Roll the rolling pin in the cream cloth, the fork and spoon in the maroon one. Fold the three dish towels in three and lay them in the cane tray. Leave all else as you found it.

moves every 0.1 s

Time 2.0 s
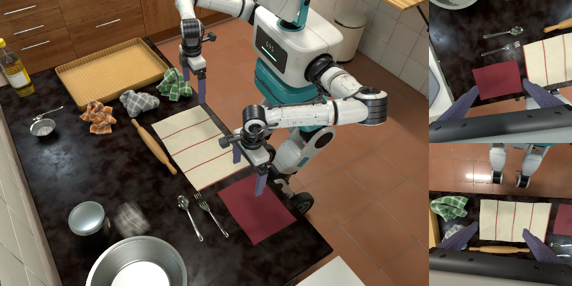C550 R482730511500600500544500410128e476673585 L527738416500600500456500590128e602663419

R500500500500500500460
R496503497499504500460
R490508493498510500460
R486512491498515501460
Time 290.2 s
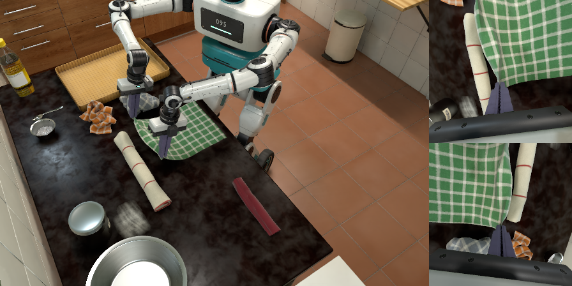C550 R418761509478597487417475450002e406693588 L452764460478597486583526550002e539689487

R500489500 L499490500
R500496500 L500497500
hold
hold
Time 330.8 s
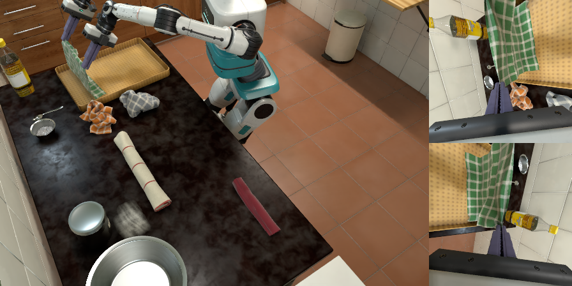C550 R331737603446575462438434457003e427695674 L365737554446575462562566543002e460671536

R488515492499500502500 L488514492499500502500
R488515492499500502500 L488515491499500502500
R488514491499500502500 L488514491499500502500e494519498
R488514492499500502500 L488514492499500502500
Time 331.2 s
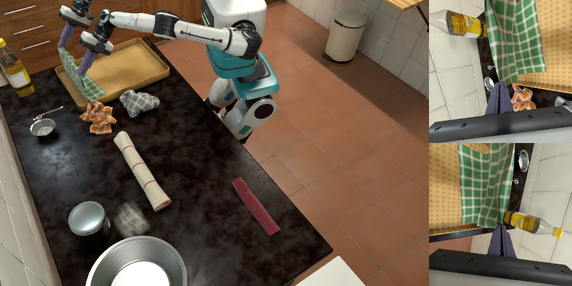C550 R326744600444573461440432458003e426699668 L360744551444573461560568542002e458678536

R487514492499500502500 L488515491498500502500
R487514491499500502500 L488514491498500502500
R489513492499501502500 L489513492499500502500
R493508495 L493508495
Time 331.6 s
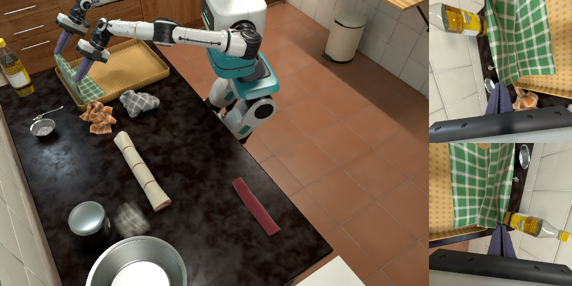C550 R321750596443572460441430459003e425702660 L355749547443571460559570540002e457685537

hold
hold
hold
hold
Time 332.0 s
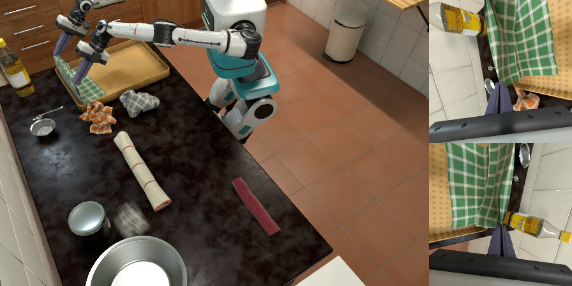C550 R320751596442571460441430460003e425703659 L354751547442571460558571540002e456686538

hold
hold
hold
hold
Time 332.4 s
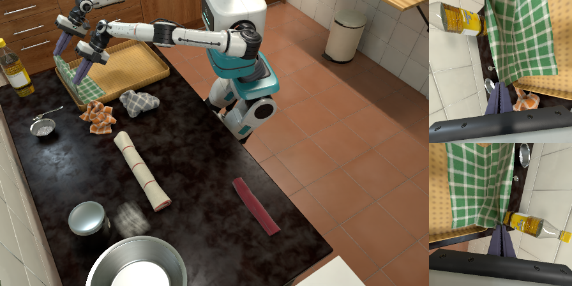C550 R320751596442571460441430460003e425703659 L354751547442571460558571540002e456686537

hold
hold
hold
hold
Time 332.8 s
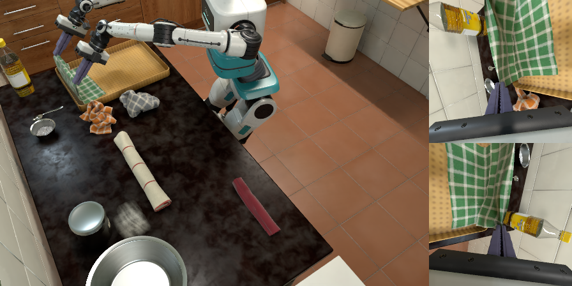C550 R320751596442571460441430460003e425703659 L354751547442571460558571540002e456686537

hold
hold
hold
hold
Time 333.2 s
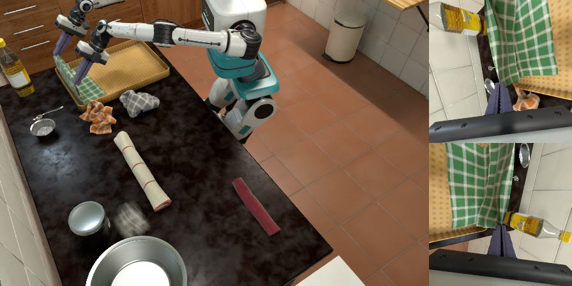C550 R320751596442571460441430460003e425703659 L354751547442571460558571540002e456686537

hold
hold
hold
hold
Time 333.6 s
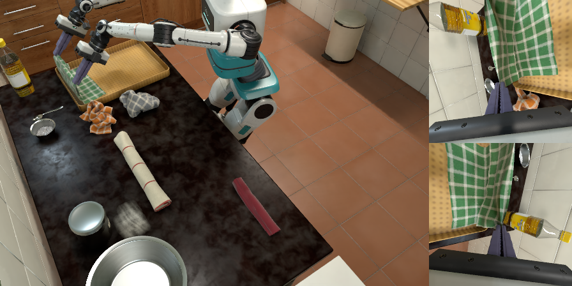C550 R320751596442571460441430460003e425703659 L354751547442571460558571540002e456686537

hold
hold
hold
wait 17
R501508502500499500500 L502506502
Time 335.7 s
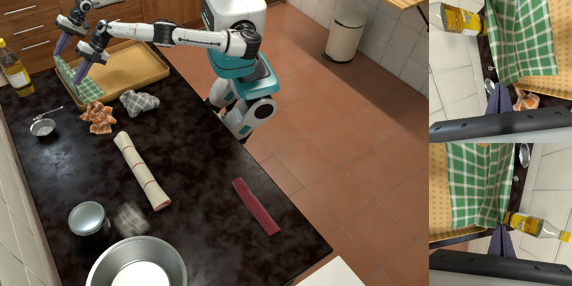C550 R320751596442571460441430460003e425703659 L354751547442571460558571540002e456686537

R502516505500499499500 L505511505501499499500
R504517507 L507513508
R506514508501500499500 L508512509
R508512510 L511512510500500499500
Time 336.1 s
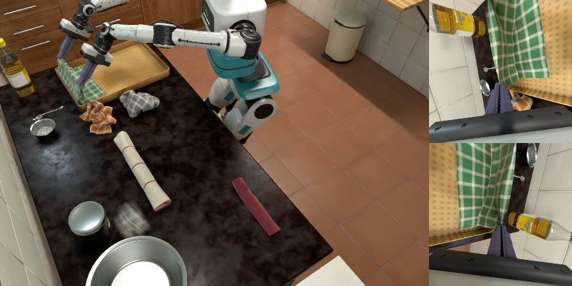C550 R322758599443572460441431459003e425706662 L357756550443572460559570541002e456687538

R510510510 L512511511501500499500
R511509510 L512511511
R511510510501500499500 L512511511501500499500e499505497
R510512509 L512512510e498510496
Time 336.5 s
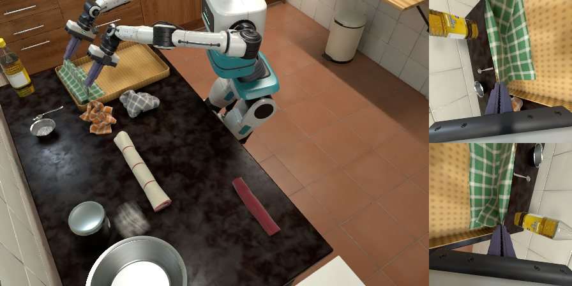C550 R327762603444573461440431458003e427707671 L362761555444573461560568542002e456688537

R509513509501500499500 L511513509
R509513509 L510514510500500499500
R509512509500500499500 L510514510
R508513509 L510515510501500499500
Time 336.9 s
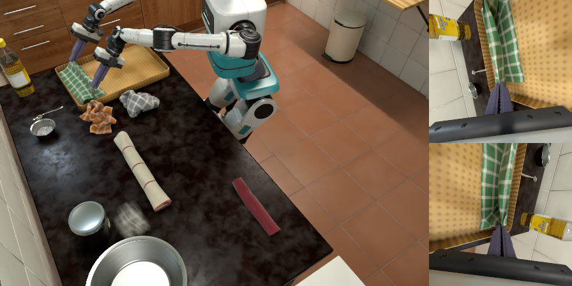C550 R331768607445574461439432458003e428709677 L367768559445574461561568542002e456691537

R508514508501499499500 L509515509501500499500
R508514508 L509515508501500499500
R508514508501500499500 L509515508501500499500
R508515508501500498500 L508516508501500498500
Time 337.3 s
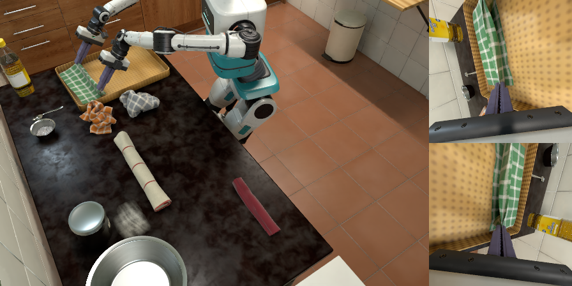C550 R334774610446575462438434457003e430711681 L371774563446575462562566543002e455694538

R506514506501500498500 L507516506501500498500
R504509504501500499500 L505510504
hold
hold
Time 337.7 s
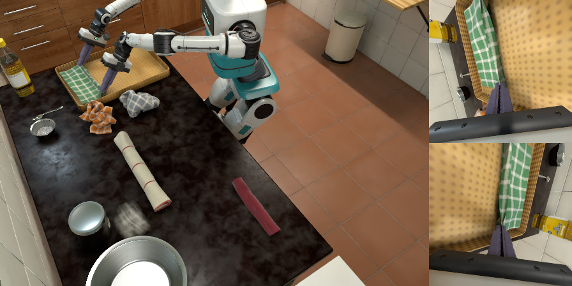C550 R336778612447576463437435456003e430712682 L373778564447576463563565543002e455696539

hold
hold
hold
hold
L499499499
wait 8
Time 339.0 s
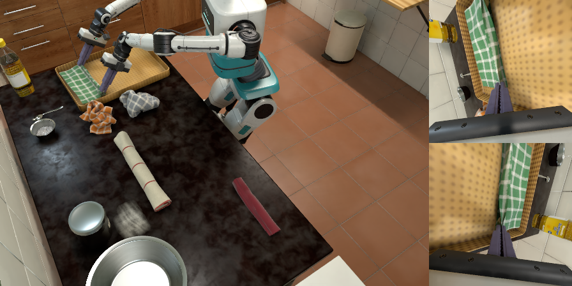C550 R336777612447576463437435456003e430712682 L372777564447576463563565543002e455696539

R501499501502501498517 L502499501502500498518
R502498501503501497500 L504498502503500497500
R502498500502500498500
hold
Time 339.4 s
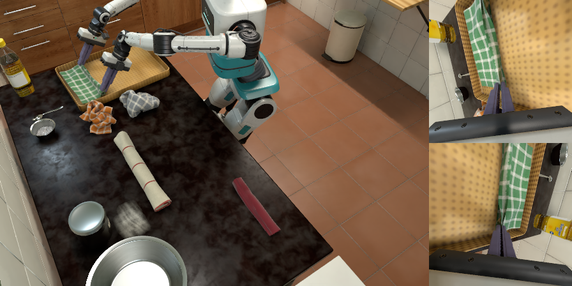C550 R337777612449579465435438455003e430711681 L373777565449579465565562545017e455696537

hold
L500500500
hold
hold
hold
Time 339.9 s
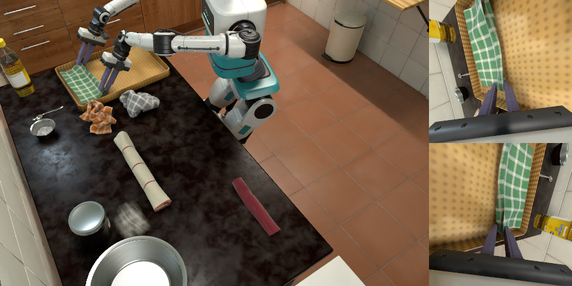C550 R337777612449579465435439455020e430711681 L373777565449579465564562545020e455696537

R508501505503500495500 L508501506504500494500
R516502510506500490500 L515503511507500489500
R519501512507500489500 L518502512507500489500e500496498
R518501512507500491500 L517501513506500491500
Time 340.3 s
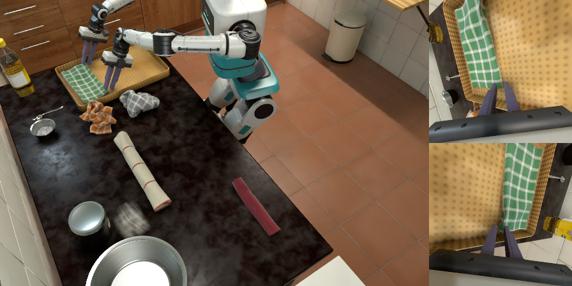C550 R343777616460587472428451450020e429709680 L380778569460588472572548550020e456695536

R515497510504500494500 L514496510504500494500
R512492506502500497500 L511491507
R509485504501500498500 L508485504501500499500
R508481504501500498500 L506482503501500498500
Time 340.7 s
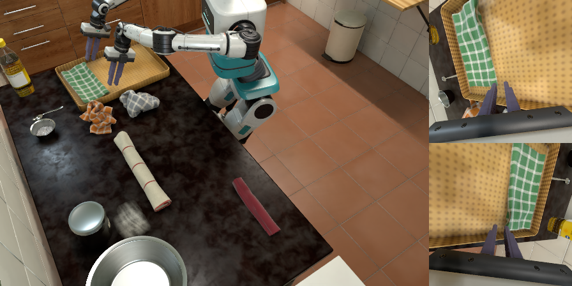C550 R348773619464590475426456449020e430706683 L384773572464590475574544551020e456692535

R508481503 L506481503501499498500
R509482503501500499500 L507481504
R510483504 L507483504
R509483504 L507484504
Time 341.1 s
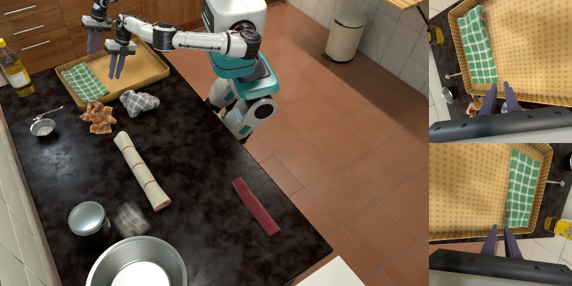C550 R352765620465591476425458449020e431702687 L387765574466591475574542552020e456687533

R509484504 L507484504
R509484504 L506484504
R510485505 L507485503e503487499
R510485504 L507485503
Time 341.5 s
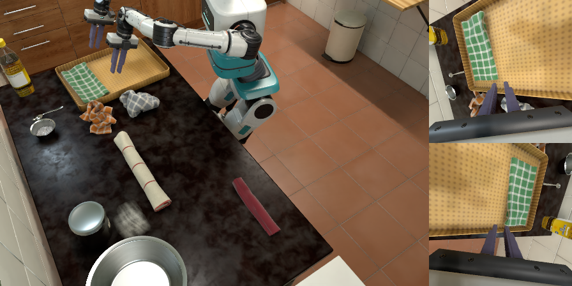C550 R356758622465591476426458448020e433699691 L390758575465591475574542552020e457682533

R510484504e505490509 L507484504
R510486504 L507486504
R506492504 L504492502
hold
